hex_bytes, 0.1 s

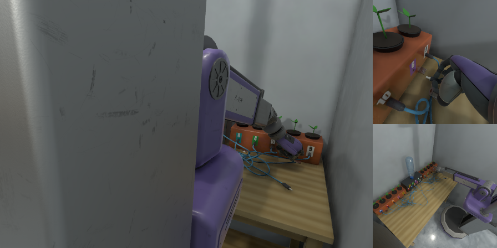R 439 411 927, 14 92 38, 91 3 -41, 0, tips 16 37 105, 21 57 103, 7 32 69, -8 29 62, -18 31 55. Base. Camera 444, 1 30 96, 100 -5 0

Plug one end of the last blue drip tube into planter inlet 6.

86680681F800800800FF4800800800800800800800800800800800800800800800800800800
